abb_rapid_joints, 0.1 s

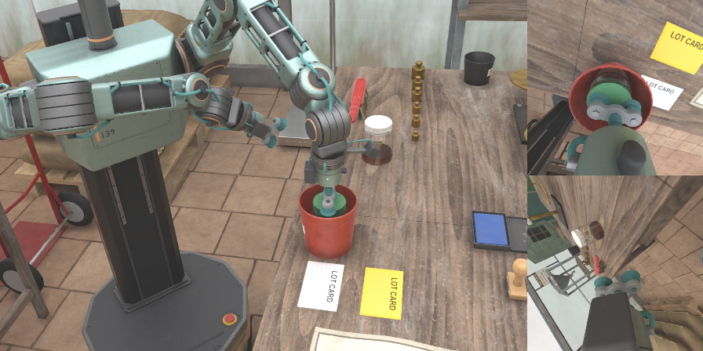R joints 113 -7 79 105 27 8 32, 358 275 1014, 6 77 -64, -5 -63 -77, 40. L joints 136 -5 -6 88 -11 -48 -124, 606 240 976, -1 1 -100, 76 -65 -1, 0. Torso joints 629. Camera 1348 -309 1711, -72 39 -58, 52 85 -8
T_ROB_R: MoveAbsJ [112.9,-7.3,79.1,105.1,27.1,8.1,32.3], vmax, fine, tool0;
T_ROB_R: g_MoveTo 40.0;
T_ROB_L: MoveAbsJ [136.1,-4.7,-6.5,88.0,-11.3,-48.5,-123.5], vmax, fine, tool0;
T_ROB_L: g_MoveTo 0.0;
Set_torso [628.6];

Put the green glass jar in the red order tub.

T_ROB_R: MoveAbsJ [112.9,-7.3,79.1,104.9,27.0,8.0,32.2], vmax, fine, tool0;
T_ROB_L: MoveAbsJ [136.1,-4.7,-6.5,88.4,-11.4,-47.6,-123.6], vmax, fine, tool0;
T_ROB_L: g_MoveTo 40.0;
